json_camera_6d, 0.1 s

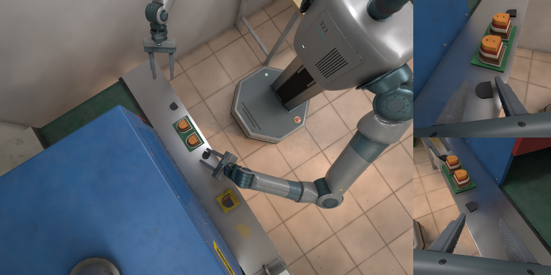R -200 -283 1039, -3 75 66, -100 -4 -1, 68. L -3 90 1103, -60 -29 75, 51 -85 9, 54. Base. Camera 1143, 1 -10 -100
{"right": {"position": [-0.200, -0.283, 1.039], "rotation": [-0.019, 0.657, -0.753, -0.999, -0.037, -0.007], "gripper": 0.068}, "left": {"position": [-0.003, 0.090, 1.103], "rotation": [-0.612, -0.436, -0.660, 0.514, -0.853, 0.087], "gripper": 0.054}, "base": [0.000, 0.000, 0.000]}

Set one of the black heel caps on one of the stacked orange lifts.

{"right": {"position": [-0.199, -0.283, 1.039], "rotation": [-0.019, 0.657, -0.754, -0.999, -0.037, -0.007], "gripper": 0.068}, "left": {"position": [-0.006, 0.091, 1.120], "rotation": [-0.612, -0.436, -0.660, 0.513, -0.854, 0.089], "gripper": 0.054}, "base": [0.000, 0.000, 0.000]}
